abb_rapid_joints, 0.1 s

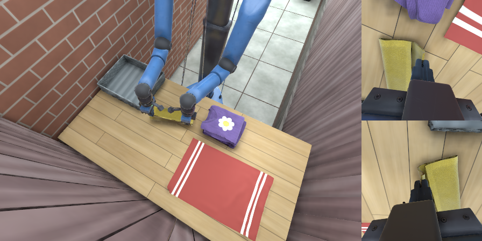R joints -15 21 77 0 -96 93, 555 -85 91, 4 1 -100, -98 -21 -4, 3. L joints -12 11 92 -1 -101 116, 500 129 90, 3 1 -100, 97 24 3, 3. Torso joints 766. Base. Camera 846 314 977, -35 -23 -91, -50 87 -3
T_ROB_R: MoveAbsJ [-15.3,21.1,77.2,0.0,-96.1,93.1], vmax, fine, tool0;
T_ROB_R: g_MoveTo 2.7;
T_ROB_L: MoveAbsJ [-12.2,11.0,91.5,-1.1,-101.1,116.0], vmax, fine, tool0;
T_ROB_L: g_MoveTo 3.0;
Set_torso [766.2];
Set_base [0.0,0.0,0.0];

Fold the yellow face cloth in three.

T_ROB_R: MoveAbsJ [-15.5,20.1,78.6,-0.1,-96.1,92.7], vmax, fine, tool0;
T_ROB_R: g_MoveTo 5.7;
T_ROB_L: MoveAbsJ [-12.6,9.8,93.0,-1.3,-100.9,116.9], vmax, fine, tool0;
T_ROB_L: g_MoveTo 1.3;
